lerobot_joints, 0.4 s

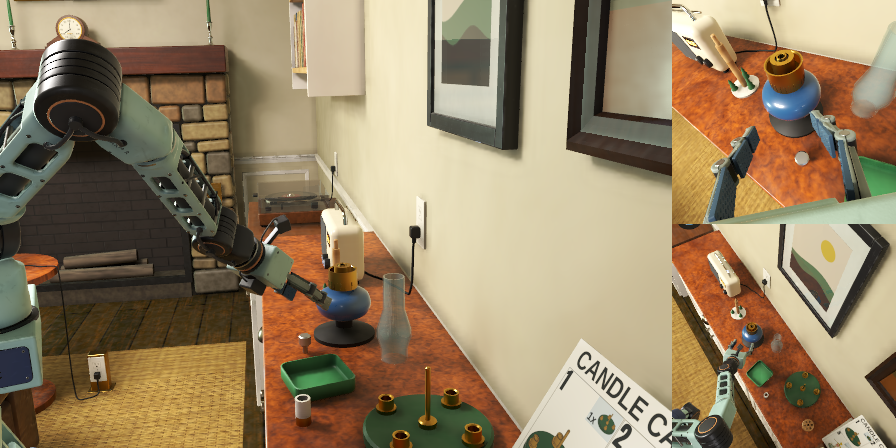R joints 63 53 60 130 12 -18 110, 573 24 110, 68 35 -64, 45 -89 0, 80. Torso joints 376. Camera 144 -1065 542, 40 88 -24, 91 -42 -3
{"j1.pos": 63.0, "j2.pos": 52.9, "j3.pos": 60.2, "j4.pos": 130.3, "j5.pos": 12.1, "j6.pos": -18.0, "j7.pos": 110.3, "grip.pos": 58, "t1.pos": 376.5}

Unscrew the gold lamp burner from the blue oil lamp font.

{"j1.pos": 44.9, "j2.pos": 38.6, "j3.pos": 43.6, "j4.pos": 104.7, "j5.pos": 11.7, "j6.pos": 29.9, "j7.pos": 123.4, "grip.pos": 58, "t1.pos": 376.5}
